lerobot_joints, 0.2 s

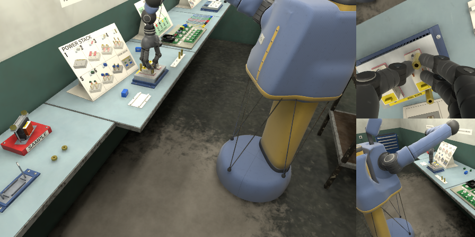R joints 115 29 -111 105 -76 20 127, 746 -101 928, -2 2 -100, 80 60 0, 6, tips 0 -13 177, 15 14 178, -15 18 180. Torso joints 561. Base. Camera 753 1183 1579, -10 -77 -63, -99 11 3
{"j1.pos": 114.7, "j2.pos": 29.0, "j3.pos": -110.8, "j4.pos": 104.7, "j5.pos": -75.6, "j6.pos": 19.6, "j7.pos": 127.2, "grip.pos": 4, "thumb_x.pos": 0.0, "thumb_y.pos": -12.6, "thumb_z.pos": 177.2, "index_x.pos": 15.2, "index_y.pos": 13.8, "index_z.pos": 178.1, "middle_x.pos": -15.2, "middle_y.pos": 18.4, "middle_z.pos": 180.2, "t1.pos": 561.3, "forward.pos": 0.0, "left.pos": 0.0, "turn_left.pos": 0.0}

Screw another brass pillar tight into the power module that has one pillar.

{"j1.pos": 114.9, "j2.pos": 28.6, "j3.pos": -111.2, "j4.pos": 104.5, "j5.pos": -75.6, "j6.pos": 20.1, "j7.pos": 115.1, "grip.pos": 0, "thumb_x.pos": 0.0, "thumb_y.pos": -3.6, "thumb_z.pos": 172.2, "index_x.pos": 15.2, "index_y.pos": 4.8, "index_z.pos": 175.1, "middle_x.pos": -15.2, "middle_y.pos": 2.6, "middle_z.pos": 174.9, "t1.pos": 560.9, "forward.pos": -0.1, "left.pos": 0.0, "turn_left.pos": 0.0}
